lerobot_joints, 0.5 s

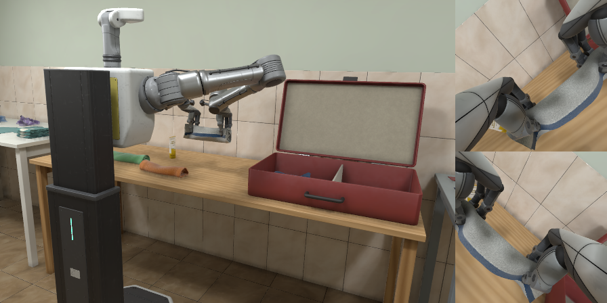R joints 88 73 -102 133 37 -58 93, 600 -207 241, 6 0 -100, 99 13 6, 12, tips 15 28 134, 26 55 136, 6 56 138, -12 55 132. L joints 88 36 -88 121 44 -83 103, 599 -40 241, 6 1 -100, -99 11 -6, 11, tips 15 -29 135, 27 -56 136, 8 -57 138, -12 -54 132. Torso joints 743. Base. Camera -930 -923 518, 89 40 -22, 41 -91 3
{"right_j1.pos": 88.4, "right_j2.pos": 73.4, "right_j3.pos": -102.4, "right_j4.pos": 133.2, "right_j5.pos": 37.2, "right_j6.pos": -57.7, "right_j7.pos": 93.0, "right_grip.pos": 11, "right_thumb_x.pos": 14.8, "right_thumb_y.pos": 27.7, "right_thumb_z.pos": 134.3, "right_index_x.pos": 26.0, "right_index_y.pos": 55.1, "right_index_z.pos": 136.0, "right_middle_x.pos": 6.1, "right_middle_y.pos": 56.1, "right_middle_z.pos": 137.8, "right_ring_x.pos": -11.7, "right_ring_y.pos": 54.9, "right_ring_z.pos": 132.5, "left_j1.pos": 88.0, "left_j2.pos": 36.3, "left_j3.pos": -88.4, "left_j4.pos": 120.6, "left_j5.pos": 44.4, "left_j6.pos": -82.7, "left_j7.pos": 103.3, "left_grip.pos": 11, "left_thumb_x.pos": 15.0, "left_thumb_y.pos": -29.2, "left_thumb_z.pos": 134.9, "left_index_x.pos": 26.6, "left_index_y.pos": -55.6, "left_index_z.pos": 136.2, "left_middle_x.pos": 7.7, "left_middle_y.pos": -57.5, "left_middle_z.pos": 138.3, "left_ring_x.pos": -11.8, "left_ring_y.pos": -54.2, "left_ring_z.pos": 132.1, "t1.pos": 742.6, "forward.pos": 0.0, "left.pos": 0.0, "turn_left.pos": 0.0}

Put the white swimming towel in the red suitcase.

{"right_j1.pos": 88.0, "right_j2.pos": 73.6, "right_j3.pos": -102.4, "right_j4.pos": 133.3, "right_j5.pos": 36.3, "right_j6.pos": -57.6, "right_j7.pos": 93.2, "right_grip.pos": 0, "right_thumb_x.pos": 21.6, "right_thumb_y.pos": 75.6, "right_thumb_z.pos": 113.3, "right_index_x.pos": 17.9, "right_index_y.pos": 27.7, "right_index_z.pos": 121.5, "right_middle_x.pos": 5.1, "right_middle_y.pos": 38.4, "right_middle_z.pos": 128.0, "right_ring_x.pos": -11.2, "right_ring_y.pos": 46.6, "right_ring_z.pos": 128.4, "left_j1.pos": 88.0, "left_j2.pos": 36.1, "left_j3.pos": -88.5, "left_j4.pos": 120.5, "left_j5.pos": 44.1, "left_j6.pos": -82.8, "left_j7.pos": 103.4, "left_grip.pos": 0, "left_thumb_x.pos": 21.6, "left_thumb_y.pos": -79.0, "left_thumb_z.pos": 111.8, "left_index_x.pos": 17.4, "left_index_y.pos": -28.2, "left_index_z.pos": 121.9, "left_middle_x.pos": 4.9, "left_middle_y.pos": -38.1, "left_middle_z.pos": 127.1, "left_ring_x.pos": -11.2, "left_ring_y.pos": -46.0, "left_ring_z.pos": 128.1, "t1.pos": 742.6, "forward.pos": 0.6, "left.pos": -35.6, "turn_left.pos": 0.1}
